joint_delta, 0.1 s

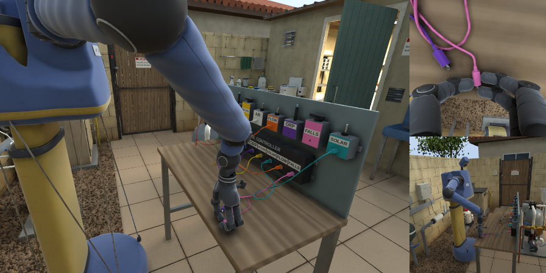R joints 84 69 -124 107 -52 -13 -155, 552 -531 4, 0 0 -100, 15 -99 0, 8, tips 0 -19 158, 15 14 160, -15 10 159. Torso joints 867. Base. Camera 278 -1074 550, 31 89 -33, 94 -33 2

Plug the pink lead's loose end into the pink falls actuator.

R502501501502497500501511t500492500i500508500m500509500 B500500500
